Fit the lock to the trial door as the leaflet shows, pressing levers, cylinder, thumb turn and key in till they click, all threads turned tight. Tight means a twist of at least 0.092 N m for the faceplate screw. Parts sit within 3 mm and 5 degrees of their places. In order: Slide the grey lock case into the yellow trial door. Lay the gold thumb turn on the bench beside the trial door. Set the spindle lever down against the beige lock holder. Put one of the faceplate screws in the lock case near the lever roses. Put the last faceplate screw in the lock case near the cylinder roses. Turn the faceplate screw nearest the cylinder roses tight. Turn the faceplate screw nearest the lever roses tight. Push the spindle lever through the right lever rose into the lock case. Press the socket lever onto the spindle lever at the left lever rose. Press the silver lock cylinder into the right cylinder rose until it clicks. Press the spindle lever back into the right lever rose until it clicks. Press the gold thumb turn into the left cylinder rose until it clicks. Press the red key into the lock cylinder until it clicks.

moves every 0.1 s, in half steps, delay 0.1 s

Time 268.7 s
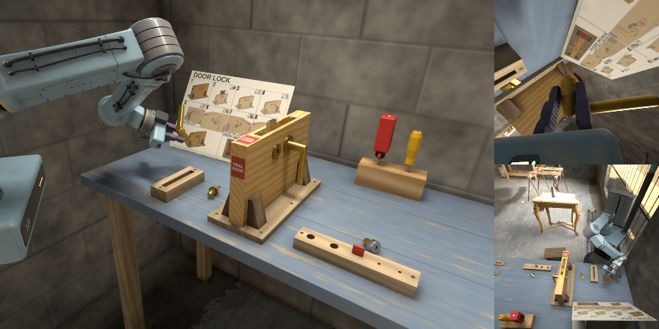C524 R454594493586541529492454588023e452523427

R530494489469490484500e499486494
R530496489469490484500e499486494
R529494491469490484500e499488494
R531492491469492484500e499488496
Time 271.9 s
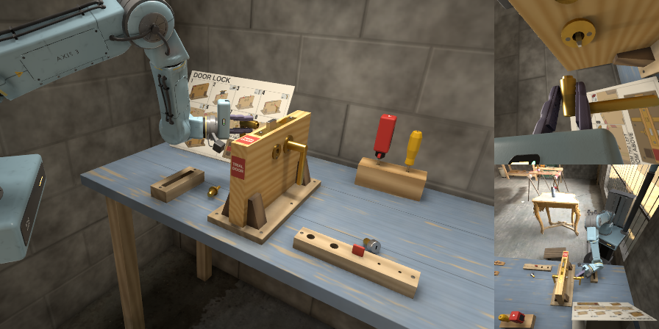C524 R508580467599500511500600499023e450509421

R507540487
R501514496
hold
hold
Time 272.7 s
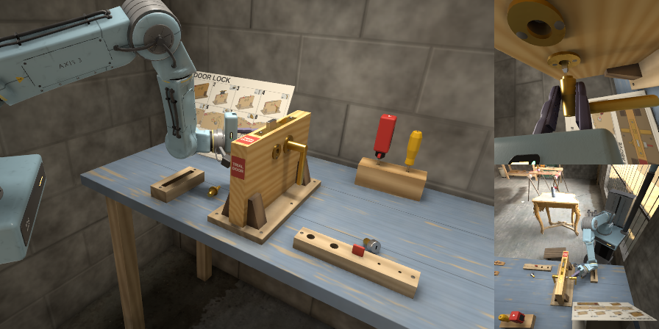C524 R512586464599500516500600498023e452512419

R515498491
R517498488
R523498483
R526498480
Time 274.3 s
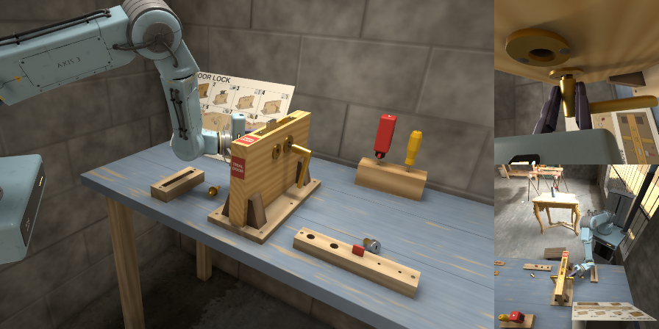C524 R516586462599500516500600498023e453512418

R500500498500502502500
R505500495
hold
hold
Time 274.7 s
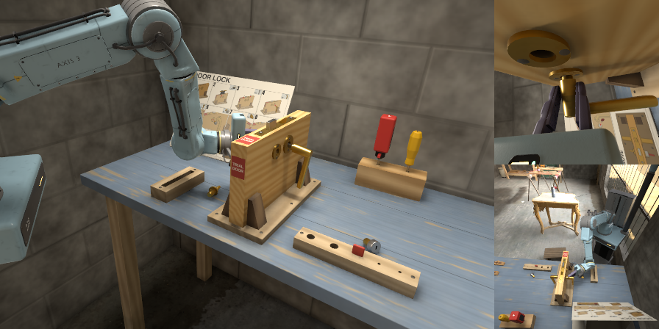C524 R516586462599502515499600498023e453512417

R498498500
R495498503
hold
R497500503
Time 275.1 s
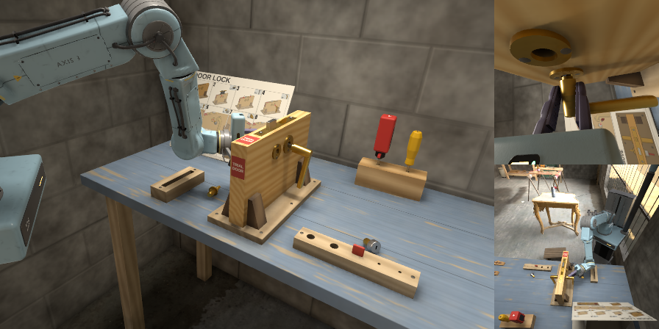C524 R515586462599501515499600498023e453512418

hold
R500500500
hold
R500500498500500498500
R500500498499500498500
R503502497e503504495
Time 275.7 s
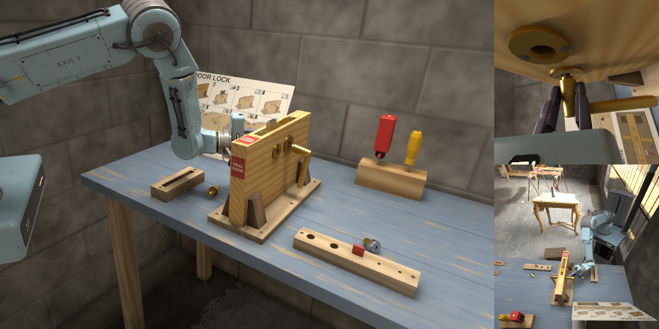C524 R515586462599501515500600498023e453512418

R503502497e506508493
R503500497
R500498498
R500496498
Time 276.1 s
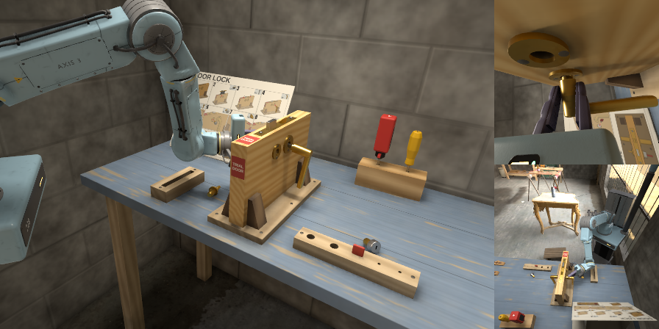C524 R516586461599500515500600497023e453513417

hold
R502498500
R501498502
R501500502
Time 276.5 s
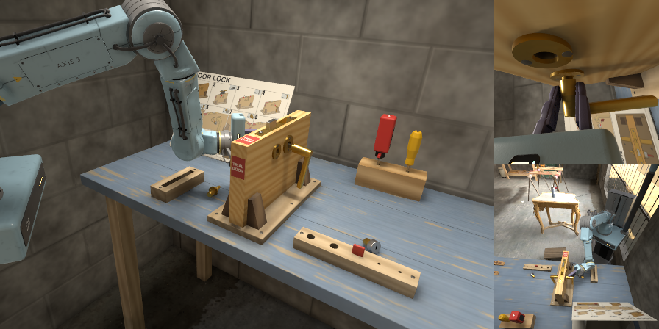C524 R516586461599500515500600497023e453512417

R500502502
hold
R498502500
hold
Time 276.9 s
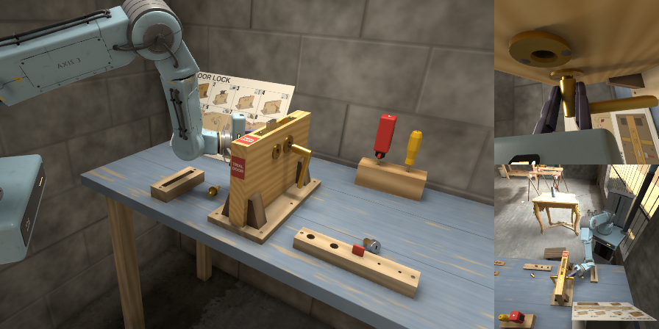C524 R516586461599500515500600497023e453513417

R500498498
R503498497
R505498497
R505500497
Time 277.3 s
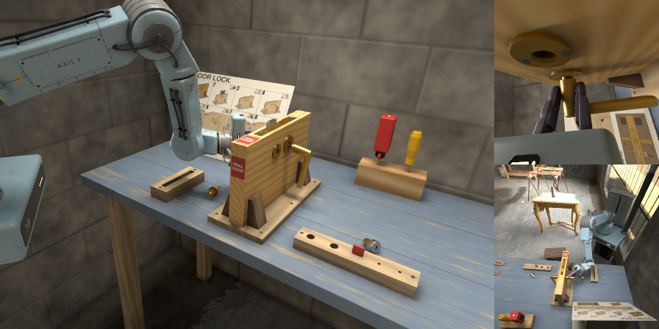C524 R516586461599500515500600497023e453512417

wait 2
R500500500
R498500501
hold
R498498501
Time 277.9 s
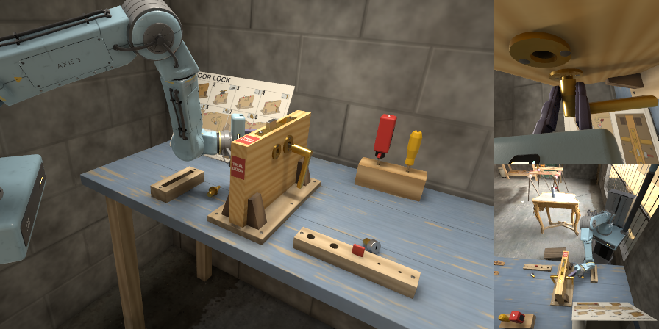C524 R515586461599501515500600497023e453513417

hold
hold
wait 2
R502502499502502500500
R505504497
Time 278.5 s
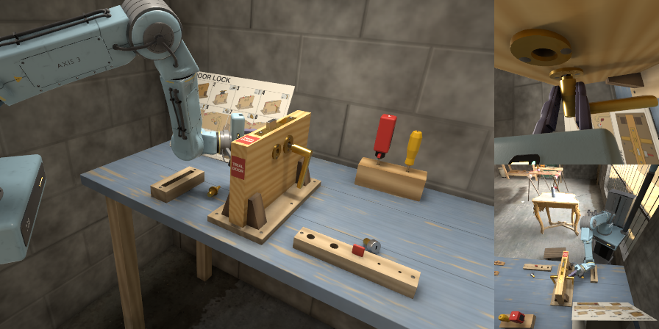C524 R515586462599501515500600497023e453512417

R503502497500500500500
R501498496
R501496496
R503494497
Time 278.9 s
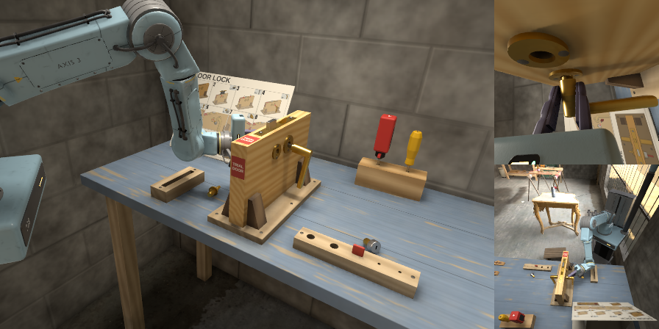C524 R516586461599501515500600497023e453513417

R504496499
R506498501
R503500503
R501502502
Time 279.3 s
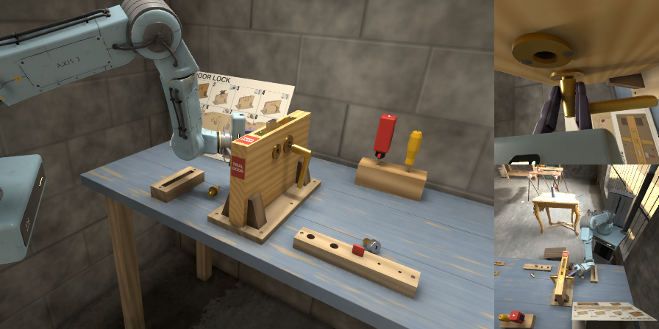C524 R516586461599501514500600497023e453512417

R500504500
R500504498
hold
R500500498
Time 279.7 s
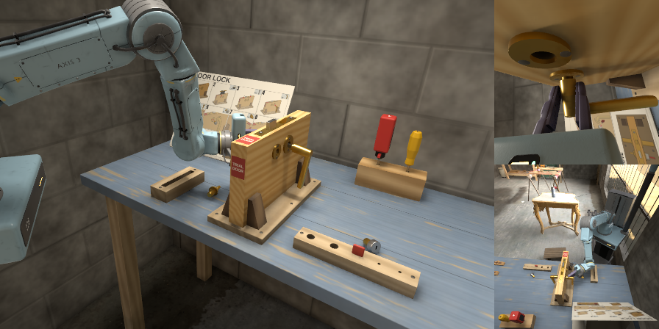C524 R516586461599500515500600497023e453513417

hold
hold
hold
R505500495
R510500492
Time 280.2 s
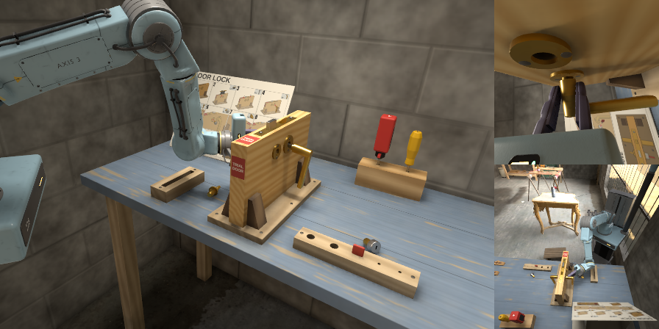C524 R516586461599500515500600497023e453512417

R515500491
R517502490
R519502488
R524502485
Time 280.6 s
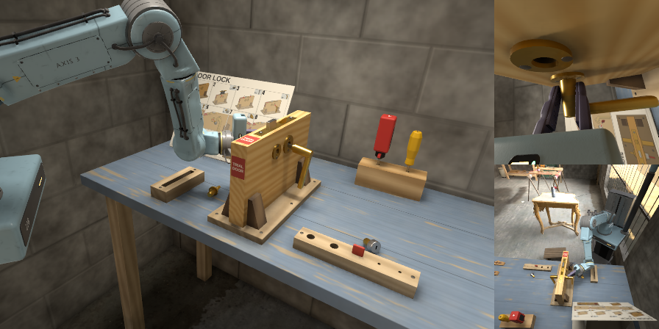C524 R517586461599500516500600498023e453512417

hold
hold
hold
hold
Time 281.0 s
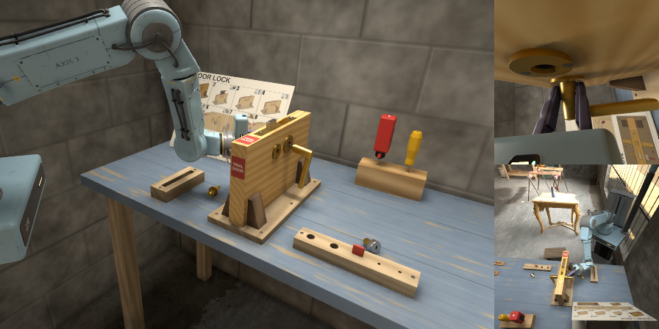C524 R517586460599500516500600498023e454512416

R505500497
R495500503
R493500504e500502500
hold
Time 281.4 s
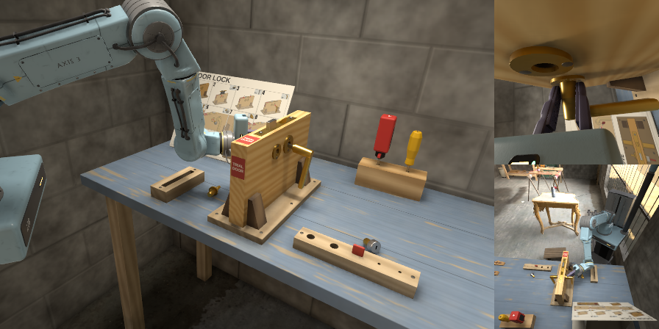C524 R517586460599501514500600498023e453512416

hold
hold
R498500501500500500510
R500500500
R500502500
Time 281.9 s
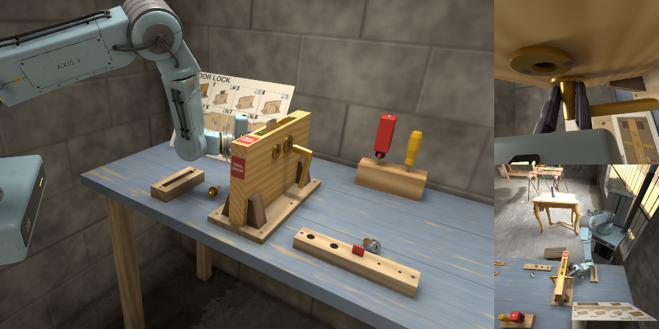C524 R517586460599501514500600498024e454513416

R495502497
R465502493
R436500491
R450500494
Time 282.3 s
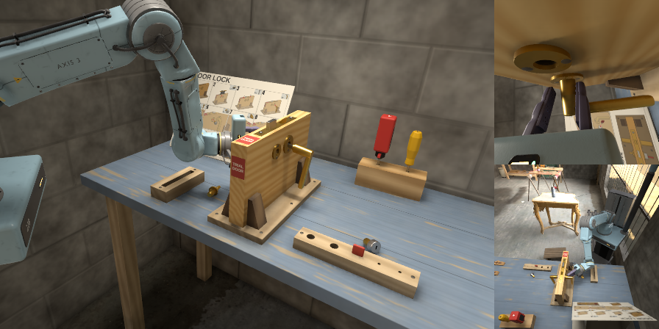C524 R512586459599501515499600498033e453511417

hold
hold
hold
R484458500500496498497e491462485
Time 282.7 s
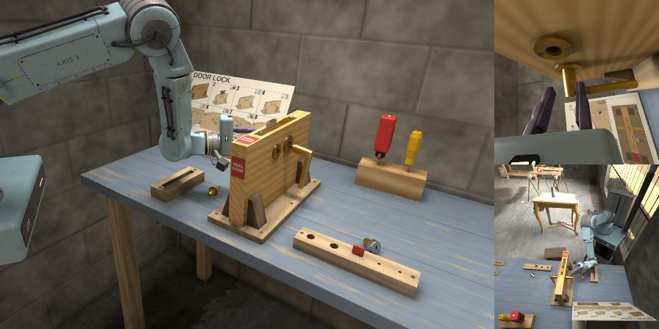C524 R508586459599501514500600498033e452511417

R467414498502490499494e476422473
R462394495503486497500e463404468
R467400494499486498497e457408467
R468400496497486497500e449406465
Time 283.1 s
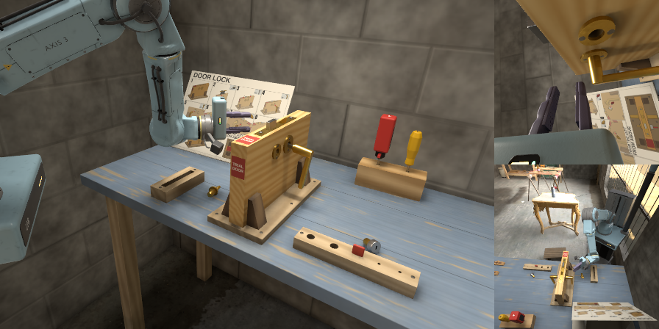C524 R503572458598499521501600499027e448498413

R466396496497484497500e441406463
R468398494495482497500e434408457
R471398493492480498500e427410453
R473400493490476500500e420414449
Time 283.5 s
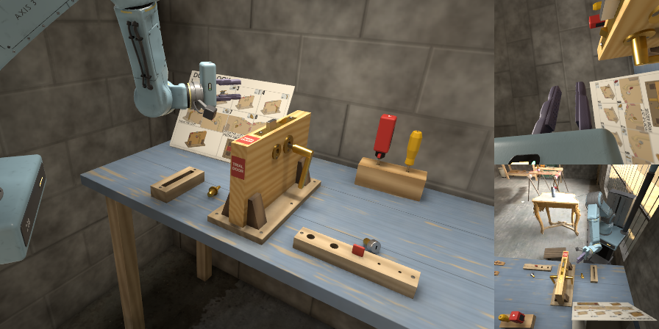C524 R495547457594498534504600495024e431472402

R477402492486474499497e412420447
R484414488482474500500e414432448
R491430487477474501500
R498450483475476502500
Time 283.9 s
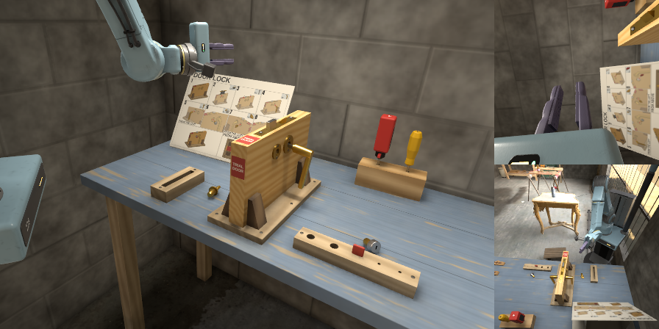C524 R491527455586503551506599485021e413457391

R505468481473476502500
R512486478471478501500
R520502476469480501500
R525514473468482503500
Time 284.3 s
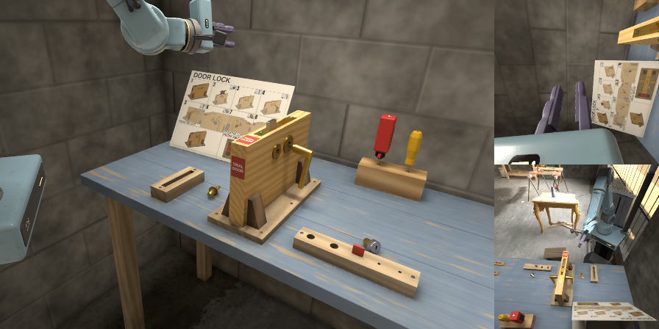C524 R492521451577514562509594468021e407454386

R530524468468486503500
R535534465467486500500
R540542464467486500500
R544550462467488500500
